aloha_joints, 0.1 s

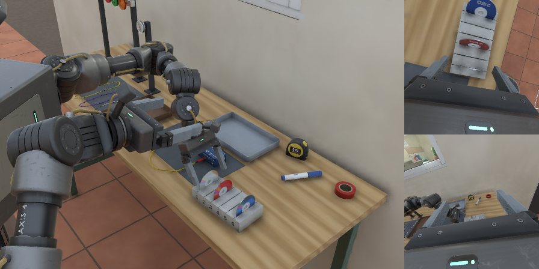R joints 88 19 -48 128 -64 -34 -53, 487 64 446, 52 84 -16, 85 -53 -5, 110. L joints 62 70 -64 128 -66 -20 -70, 479 340 85, 45 -26 -85, -49 -87 0, 102. Torso joints 707. Camera 743 -579 864, -25 79 -56, 95 30 0
[1.088, 1.217, -1.118, 2.238, -1.149, -0.350, -1.225, 0.93, 1.530, 0.332, -0.841, 2.232, -1.123, -0.590, -0.924, 1.00, 0.707]

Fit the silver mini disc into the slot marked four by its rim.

[1.018, 1.217, -1.132, 2.213, -1.073, -0.397, -1.292, 0.91, 1.529, 0.333, -0.840, 2.232, -1.123, -0.590, -0.924, 1.00, 0.707]
